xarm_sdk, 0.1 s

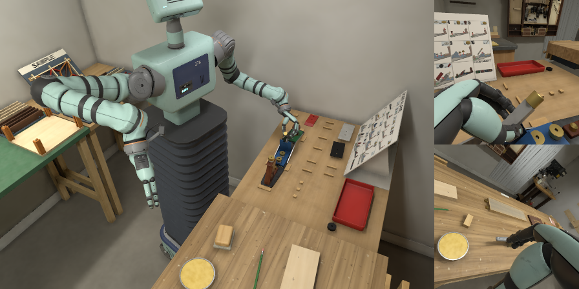R 396 -466 420, 0 0 -100, 87 -50 0, 81, tips 13 -10 103, 18 89 104, 3 90 105. L 331 333 113, 21 -69 -70, -96 -28 -1, 15, tips 13 -25 104, 19 -52 105, 5 -52 105. Base. Camera 972 -768 1081, -55 54 -63, 72 69 -5
right.set_servo_cartesian([396.3, -465.7, 420.2, 179.9, -0.3, 60.2])
right.set_gripper_position(850)
right.move_thumb(12.6, -10.4, 103.3)
right.move_index(17.8, 89.0, 104.3)
right.move_middle(3.4, 89.6, 105.3)
left.set_servo_cartesian([330.6, 332.5, 113.3, -179.1, -46.0, -74.4])
left.set_gripper_position(154)
left.move_thumb(12.6, -25.1, 104.0)
left.move_index(19.3, -52.2, 105.2)
left.move_middle(5.1, -52.4, 105.1)
base.move(0.0, 0.0, 0.0)

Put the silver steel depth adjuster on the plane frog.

right.set_servo_cartesian([396.3, -465.8, 420.2, 179.9, -0.3, 60.2])
left.set_servo_cartesian([331.7, 330.5, 112.0, -180.1, -44.5, -74.7])
left.set_gripper_position(1)
left.move_thumb(14.1, -39.8, 99.2)
left.move_index(18.2, -43.4, 102.3)
left.move_middle(4.8, -44.8, 102.0)
base.move(0.0, 0.1, 0.0)
